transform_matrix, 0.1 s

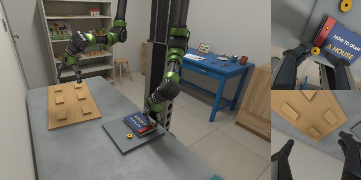R 579 -174 223, 19 5 -98, -47 88 -5, 122, tips 0 -70 146, 12 69 147, -12 69 147. L 390 308 65, 1 1 -100, 15 -99 -1, 16, tips 0 17 145, 12 -16 146, -12 -15 147. Base. Camera 957 701 611, -65 -60 -46, -69 73 2
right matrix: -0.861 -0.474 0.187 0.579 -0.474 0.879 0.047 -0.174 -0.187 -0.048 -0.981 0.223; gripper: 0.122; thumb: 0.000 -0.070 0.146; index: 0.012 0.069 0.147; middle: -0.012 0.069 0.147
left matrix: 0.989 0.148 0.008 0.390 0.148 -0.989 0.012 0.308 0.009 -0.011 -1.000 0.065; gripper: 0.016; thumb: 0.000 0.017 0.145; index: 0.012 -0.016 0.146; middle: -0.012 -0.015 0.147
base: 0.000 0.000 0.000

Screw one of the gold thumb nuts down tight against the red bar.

right matrix: -0.861 -0.474 0.187 0.579 -0.474 0.879 0.047 -0.174 -0.187 -0.049 -0.981 0.223; thumb: 0.000 -0.069 0.146; index: 0.012 0.068 0.147
left matrix: 0.857 -0.516 0.004 0.390 -0.516 -0.857 0.001 0.308 0.003 -0.003 -1.000 0.066; gripper: 0.001; thumb: 0.000 0.008 0.142; index: 0.012 -0.011 0.145; middle: -0.012 -0.008 0.145
